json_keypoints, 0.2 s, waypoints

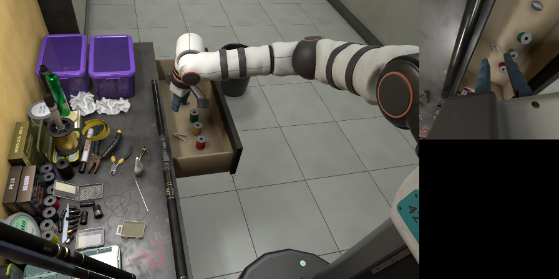R 345 -561 726, 12 -14 -98, -71 -70 1, 29. Camera 446 64 1344, -21 -61 -77, -97 21 10
{"arm": {"points": [330.2, -544.0, 844.1, 362.4, -543.4, 726.0, 327.9, -577.6, 726.4]}}

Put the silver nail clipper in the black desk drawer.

{"arm": {"points": [339.1, -549.3, 869.7, 366.3, -545.8, 750.4, 329.4, -577.4, 750.9]}}
